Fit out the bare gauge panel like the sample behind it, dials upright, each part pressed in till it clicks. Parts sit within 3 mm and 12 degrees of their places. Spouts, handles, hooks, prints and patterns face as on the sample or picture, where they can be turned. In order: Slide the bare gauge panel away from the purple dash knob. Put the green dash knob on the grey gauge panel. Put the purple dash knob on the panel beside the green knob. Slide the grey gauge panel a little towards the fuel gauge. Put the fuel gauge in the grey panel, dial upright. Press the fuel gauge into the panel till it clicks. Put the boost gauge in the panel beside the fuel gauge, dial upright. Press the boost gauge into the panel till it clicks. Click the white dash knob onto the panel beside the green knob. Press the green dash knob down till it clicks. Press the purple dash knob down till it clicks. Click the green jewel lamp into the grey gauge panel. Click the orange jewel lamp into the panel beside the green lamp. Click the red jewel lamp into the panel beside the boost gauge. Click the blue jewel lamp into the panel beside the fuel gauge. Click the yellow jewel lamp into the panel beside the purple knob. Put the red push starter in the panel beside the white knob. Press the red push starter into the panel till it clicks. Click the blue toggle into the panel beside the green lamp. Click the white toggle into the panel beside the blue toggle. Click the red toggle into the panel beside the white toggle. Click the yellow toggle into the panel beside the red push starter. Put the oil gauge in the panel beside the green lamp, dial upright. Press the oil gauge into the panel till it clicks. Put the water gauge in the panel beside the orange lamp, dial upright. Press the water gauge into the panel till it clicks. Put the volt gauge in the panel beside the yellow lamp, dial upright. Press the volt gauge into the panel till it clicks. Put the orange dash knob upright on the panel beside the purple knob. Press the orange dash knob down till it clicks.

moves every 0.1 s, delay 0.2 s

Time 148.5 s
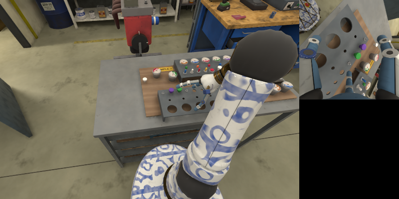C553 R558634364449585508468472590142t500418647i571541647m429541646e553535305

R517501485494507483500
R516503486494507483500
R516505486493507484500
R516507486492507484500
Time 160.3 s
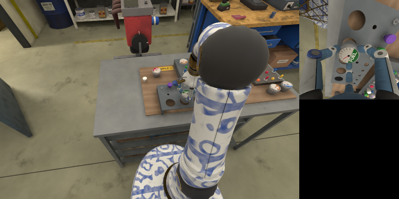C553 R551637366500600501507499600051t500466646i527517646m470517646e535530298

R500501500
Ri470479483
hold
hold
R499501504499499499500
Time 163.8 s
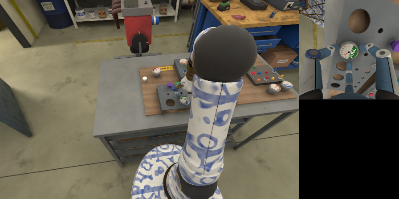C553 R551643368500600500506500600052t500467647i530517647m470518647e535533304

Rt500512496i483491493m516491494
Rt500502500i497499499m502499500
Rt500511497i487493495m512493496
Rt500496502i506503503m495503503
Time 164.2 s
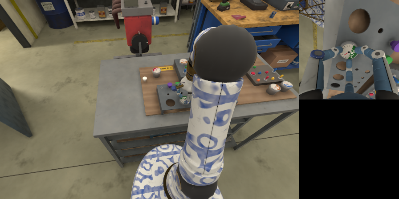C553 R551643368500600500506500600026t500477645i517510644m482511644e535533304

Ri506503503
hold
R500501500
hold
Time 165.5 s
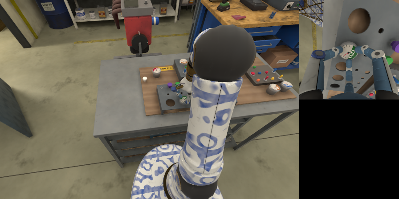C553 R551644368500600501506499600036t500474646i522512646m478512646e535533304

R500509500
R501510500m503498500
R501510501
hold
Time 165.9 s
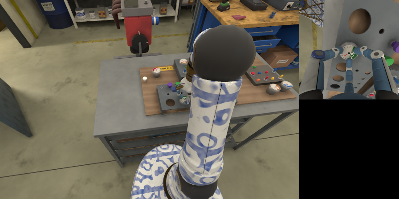C553 R551645368500600501506499600028t500475645i517510644m482510643e535533305

Rt500504500
hold
hold
R499497503t500502500i501500501m499500501
R496486509t500495501i508504502m492504502
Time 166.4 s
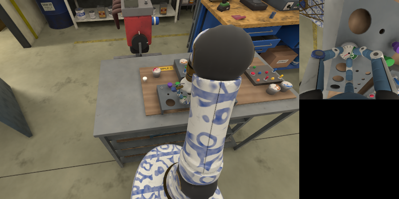C553 R551645368500600500506500600027t500475645i517510644m483511644e535533305

R488480523t500487501i516509503m485509503
R480483536t500483501i518510502m483510502
R476491544501499500500i513507501m488507501
R476495545
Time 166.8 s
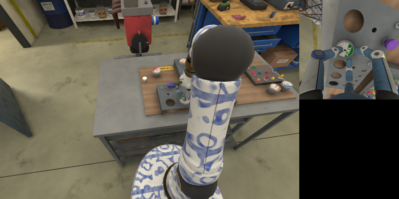C553 R546638377500600500506500600052t500465647i529517647m471517647e533535308

R475497545
R475500546
R475501546502500501500
R475501546
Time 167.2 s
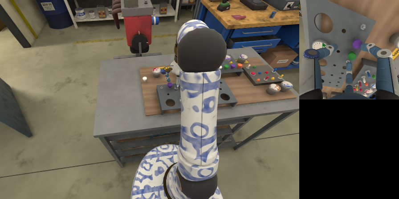C553 R535637396500600500505500600066t500459647i535520647m465521647e528543321

R476501545502499500500
R477503545
R477506545
R478510543502500501500
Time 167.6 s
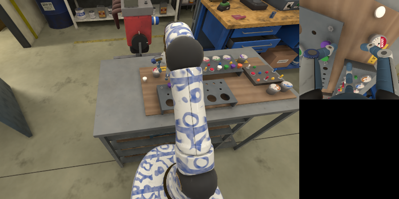C553 R525637413500600501505499600066t500459647i535520647m465521647e524558335

R483517533
R489521522
R495516511
R499507504
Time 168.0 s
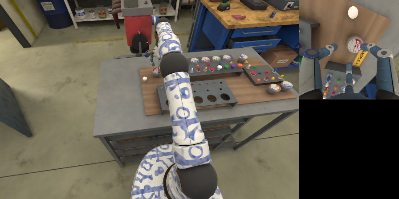C553 R515644429500600502504498600066t500459647i535520647m465521647e523580347

R501501501
hold
hold
hold
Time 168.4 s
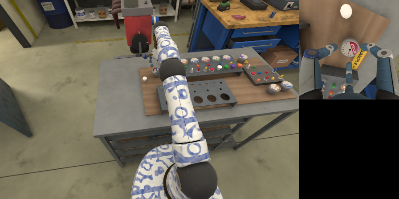C553 R515646431499600503504497600066t500459647i535520647m465521647e524582348

hold
hold
R498505500
R495510500
R496512500
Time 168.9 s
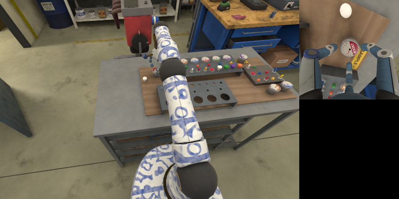C553 R514648431499600503504497600066t500459647i535520647m465521647e523582348

R499512500
R500508500
hold
hold
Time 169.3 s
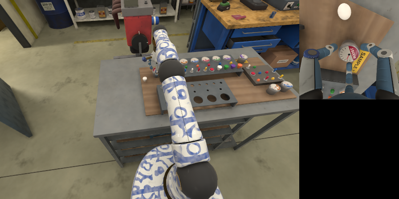C553 R514651431499600503504497600066t500459647i535520647m465521647e523583348

hold
Rt500505500i496498500m504497500
hold
Rt500505500i496498500m504497500
Rt500505500i496497500m504498500
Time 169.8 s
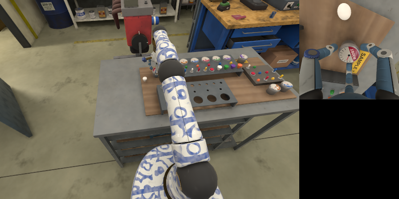C553 R514651431499600503504497600060t500462647i533519647m467519647e523583348

Rt500505500i496497500m504498500
Rt500500499i496497500m501499500
Rt500510497i488493496m512493496
Rt500520493i475486489m525485489
Rt500529488i467481481m534481481
Ri468481482m533481482
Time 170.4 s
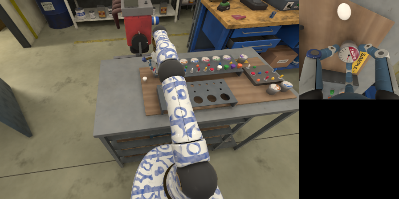C553 R514651431499600503504497600053t500465646i530517647m470517646e523583348

R501491499500501500500t500527489
R502477498500503500500
R506464494500506500500
R512456487500508500500
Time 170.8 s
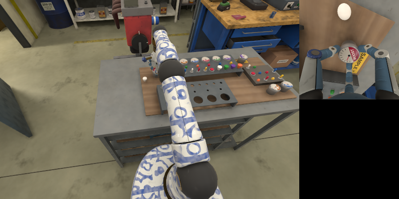C553 R514647430499600503506497600051t500466646i529517646m471517646e523582347

R520457477500510500500
R527466468500510499500e500447469
R532478463500510499500
R534487461500510500500
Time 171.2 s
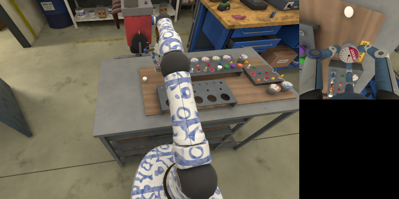C553 R523630422500600504520496598051t500466646i529517646m471517646e524562338

R536493459499510500500
R537497459499510500500
R536499459499510499500
R537499459499510499500
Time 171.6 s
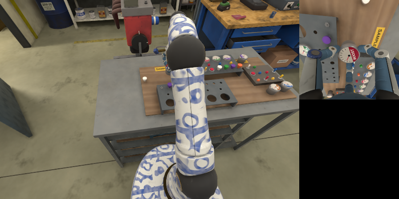C553 R536627407500600504533496594051t500466646i529517646m471517646e528545323

R537499459499510500500
R537501460499510500500
R537504460499510500500
R537507460499510499500
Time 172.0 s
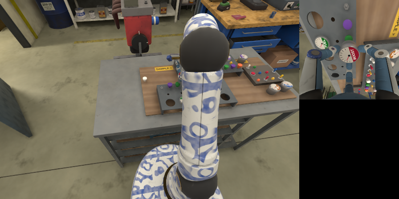C553 R553627389501600504547496588051t500467646i529517646m471517646e533536311

R532513464499510499500m531480482
R525522472499509500500
R516523483499506500500
R507514493
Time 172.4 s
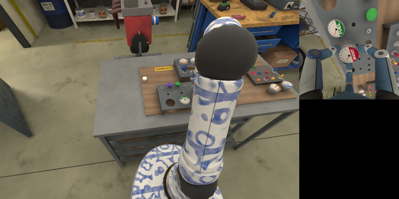C553 R569633372501600504561496579051t500466646i529517646m471517646e537533305

R501505499500501499500
R499501500
hold
R500500500
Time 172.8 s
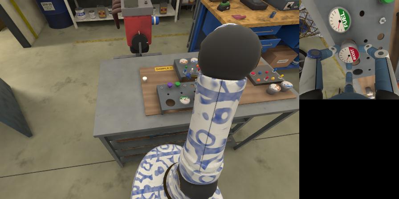C553 R571637370502600503563496578051t500466646i528517646m471517646e538533305

hold
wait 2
R500503501499498501500
R501509501498497502500
R501515501
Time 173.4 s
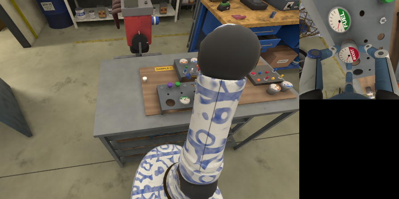C553 R570638370502600503562497579051t500466646i528517646m471517646e538534306

R501518500
R500516500
R500511500
R500506500
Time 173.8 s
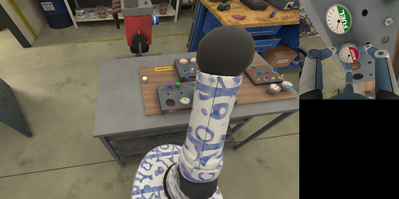C553 R571645370500600501561499580051t500466646i529517646m471517646e538536311

Ri470480483
hold
hold
Rt500514496i483489494m517489494
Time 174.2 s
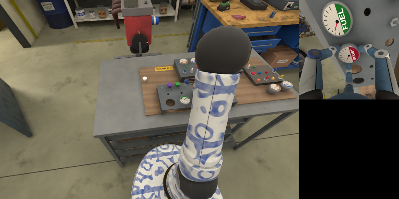C553 R571647371500600501561499579053t500465646i529517646m471517646e539537312

Rt500501500i499500500m500500501
Rt500499500i500501500m499500500
Rt500499500i501501500m499501500
Rt500499499i501501499m499501499
Rt500498500i502501500m498501500
Rm498501500
Rt500499500i501500500
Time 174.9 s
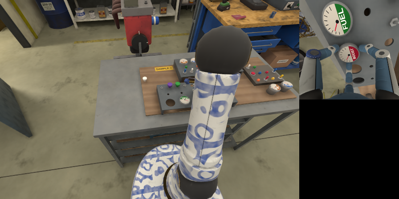C553 R571647371501600501561499579058t500463646i531519646m468518646e538537312

R500495500i501500500
R500488500499500500500i501500500
R500488499t500499500m499501500
R500494500i501501500
